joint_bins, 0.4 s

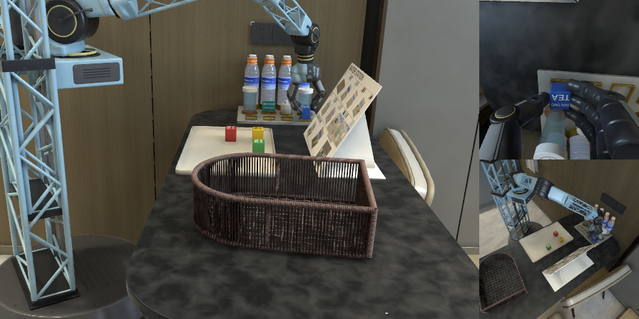R joints 38 69 50 77 -55 52 -125, 892 -123 72, 14 7 -99, -84 54 -8, 33, tips 0 -28 175, 30 20 177, 0 29 179, -30 22 177. Torso joints 508. Base. Camera -353 -1631 523, 50 80 -33, 85 -53 2

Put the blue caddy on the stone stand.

127 129 128 125 131 134 125 31 128 128 128 128 128 128 128 128 128 128 128 128 128 128 128 128
